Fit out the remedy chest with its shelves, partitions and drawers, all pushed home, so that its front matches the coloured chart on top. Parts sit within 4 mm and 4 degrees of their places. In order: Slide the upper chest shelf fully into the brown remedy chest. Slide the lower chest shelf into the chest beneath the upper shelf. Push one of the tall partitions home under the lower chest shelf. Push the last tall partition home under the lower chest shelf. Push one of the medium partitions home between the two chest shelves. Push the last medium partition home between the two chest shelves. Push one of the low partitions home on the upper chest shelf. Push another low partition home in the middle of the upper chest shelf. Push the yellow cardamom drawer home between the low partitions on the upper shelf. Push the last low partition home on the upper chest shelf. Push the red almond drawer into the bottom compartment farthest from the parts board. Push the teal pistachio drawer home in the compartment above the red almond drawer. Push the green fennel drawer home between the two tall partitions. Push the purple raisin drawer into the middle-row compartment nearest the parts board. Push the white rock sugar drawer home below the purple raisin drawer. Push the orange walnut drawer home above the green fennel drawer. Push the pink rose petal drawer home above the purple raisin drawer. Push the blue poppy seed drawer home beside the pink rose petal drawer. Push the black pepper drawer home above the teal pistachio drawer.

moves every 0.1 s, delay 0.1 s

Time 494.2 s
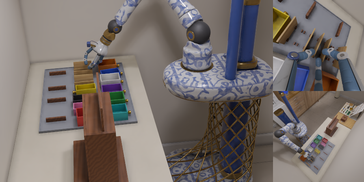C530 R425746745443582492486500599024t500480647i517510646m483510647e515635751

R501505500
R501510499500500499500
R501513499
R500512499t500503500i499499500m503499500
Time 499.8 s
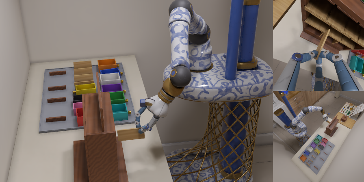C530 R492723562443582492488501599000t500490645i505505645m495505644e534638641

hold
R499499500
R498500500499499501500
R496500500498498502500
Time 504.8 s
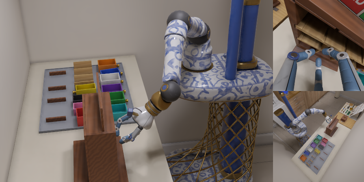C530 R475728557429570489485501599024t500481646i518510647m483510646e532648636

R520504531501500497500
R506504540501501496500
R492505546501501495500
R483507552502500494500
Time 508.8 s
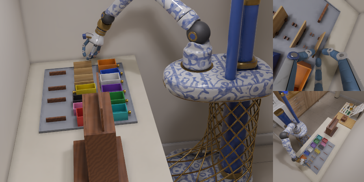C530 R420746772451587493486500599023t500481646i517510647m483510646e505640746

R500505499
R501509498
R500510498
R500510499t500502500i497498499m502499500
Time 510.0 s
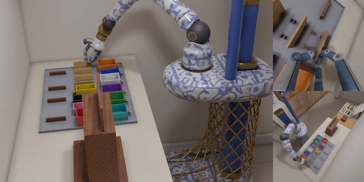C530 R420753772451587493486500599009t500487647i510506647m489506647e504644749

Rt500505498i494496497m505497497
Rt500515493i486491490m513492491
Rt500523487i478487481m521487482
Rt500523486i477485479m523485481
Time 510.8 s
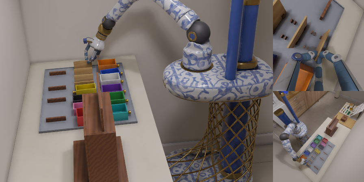C530 R420750771451587492486501599000t500489646i505504645m494504645e506641748

R509464480
R514471469
R518482459500500500500
R521490451
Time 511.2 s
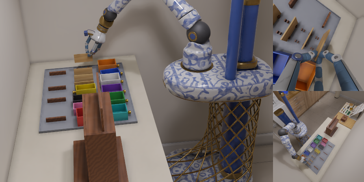C530 R425737761450586493486500599000t500489646i505504645m494504645e512628738

R523494446
R525495444
R525495444i480483482
R525495444
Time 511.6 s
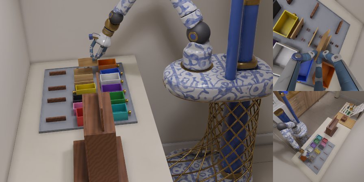C530 R434734736450586493486500599000t500489646i505504645m494504645e519618729

R526496443
R526496443499500499500
R525495444
R525495444
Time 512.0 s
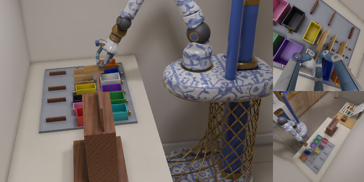C530 R445732711450586493486501599000t500489646i505504645m495504645e525612717

R525496443
R525496443
R525495444e515494468
R525495444t499522487i481482482e514496473
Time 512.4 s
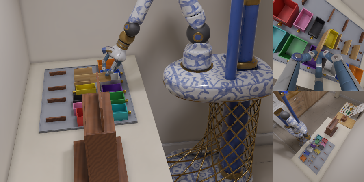C530 R455730685450586492487501599000t500489646i505504645m495504645e531609701

R526496444e512498476
R525496442499500500500
R525496443
R525496443
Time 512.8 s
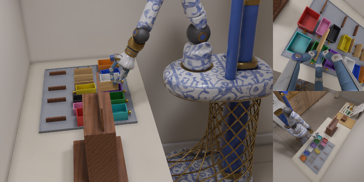C530 R465728660450586492487501599000t500489646i505504645m495504645e535608692

R525495443
R525495443
R525496444
R525496444
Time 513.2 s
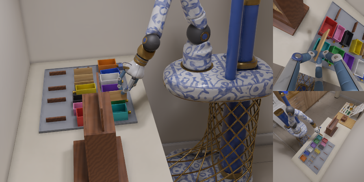C530 R475726634450586492487501599000t500489646i505504645m495504645e533611683

R525495443499500500500
R525495443t499522486i481481482
R525495444t499522486
R523496447t499522486i482481482
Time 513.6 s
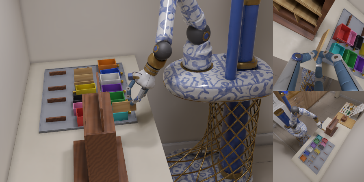C530 R485724611450586492487502599000t500489646i505504645m495504645e530615674

R520496452t499522486
R512496461t499522486
R504497469t499522486
R493498479t499522486
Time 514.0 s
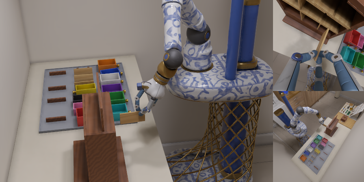C530 R492723588450586492487502599000t500489646i506503645m495504644e528624660

R485499488t498522486
R488499495499500500500t498522486
Rt498522486
Rt498523486
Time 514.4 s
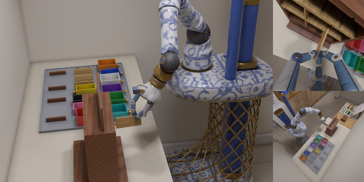C530 R488722584450586492487502599000t500489646i506503645m495504644e526626658

R499500501t498523486
Rt498523486i482480483
Rt498523486
R499500500499501500500t498523486
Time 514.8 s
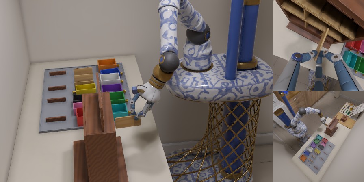C530 R488722584450586491487502599000t500489646i506503646m495504644e526626659

R497500500498502501500t498523486
R495500499497503501500t498523486
R495500499t498523486
R495500499498502500500t498523486
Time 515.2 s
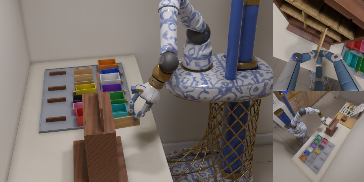C530 R486722584449586490490505599000t500489646i506503646m496505644e526626658

R494500500t498523486
R494500500t498523486i481481482
R494500499t498523486
R493500499t498523485
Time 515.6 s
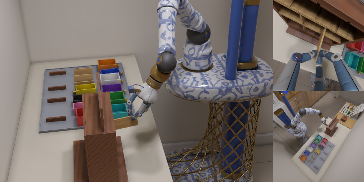C530 R484722583449585490492507599000t500489646i507503646m497505644e525627658

R493500500t498523486
R501500501t498523486
R503501500t498523486
Rt498523486i480482482
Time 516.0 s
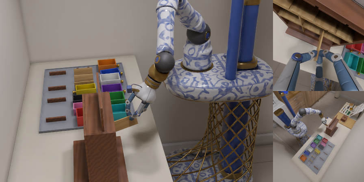C530 R484722583449586490492507599000t500489646i507502646m498505643e525627659

Rt498523485
Rt498523485
Rt498523485
R502500501t498523485
R506500502t498523485
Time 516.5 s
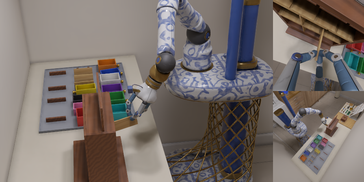C530 R484722583449585490492507599000t500489646i508502646m498505643e525627658

R509500502500500501500t498523486
R509500502499501502500t498523486
R507500501496503503500t498523485
R504500500493506506500t498523485i479483482
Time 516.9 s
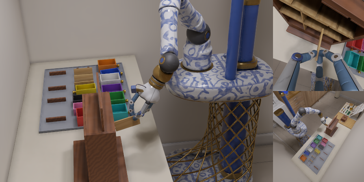C530 R487723584447584489493508599000t500489646i508502646m498505643e528625658

R502500500491508508500t498523485
R501501500491507509500t498523485
R500501500494505507500t498523485
R500500500497503503500t498523485
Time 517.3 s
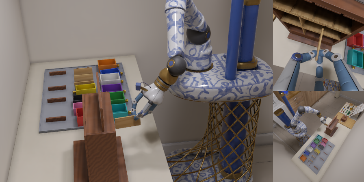C530 R488723584436576486501520598000t500489646i508502646m498505643e532625656

Rt498523485
Rt498523485i479484482
Rt498523485
R499500500500501500500t498523485
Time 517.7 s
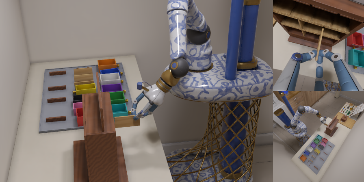C530 R488723584435575486503521598000t500489646i508502646m498505643e533625656

R496500500499502498500t498523485
R496500500499503498500t498523485
R498499500t498523485
Rt498523485
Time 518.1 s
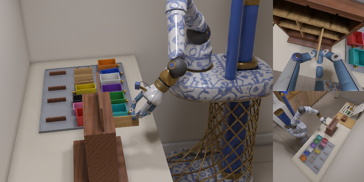C530 R486723584436576487506522597000t500489646i508502646m498505643e532625656

Rt498523485
Rt498523485
R500500500t498523485
R500501499t498523485
Rt498523485i478485482
Rt498523485
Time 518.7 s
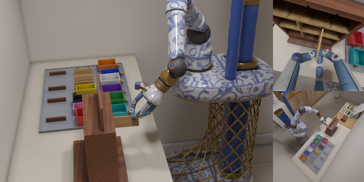C530 R486723583436576487506522597000t500489646i508502646m498505643e532625655

Rt498523485
Rt498523485
Rt498523485
R499500500t498523485
R497500499t498523485
R496500499t498523485
R495500499t498523485
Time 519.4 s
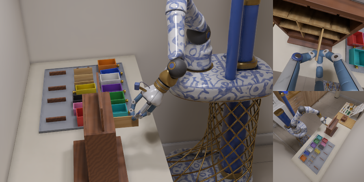C530 R486723583436576487506522597000t500489646i508502646m498505643e531626655

R495499499t498523485
R495499499t498523485
R496500500t498523485
Rt498523485i478485482
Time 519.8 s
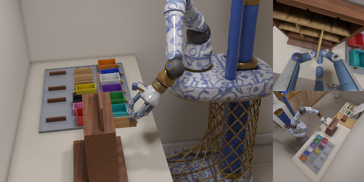C530 R484723583436576487506522597000t500489646i508502646m498505643e530626655

Rt498523485
R500499500t498523485i478486482
Rt498523485
Rt498523485
Rt499522486i474487479
R495499500500500499500t499522486
R490499499t499522486
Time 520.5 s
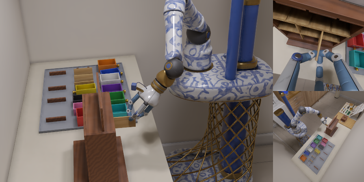C530 R483723583436576487506522597000t500489646i507503646m498505643e530626655

R487500498t499522486
R486499498500499500500t499522486
R486499498t499522486
R488500499500500499500t499518489i478489484m515488487
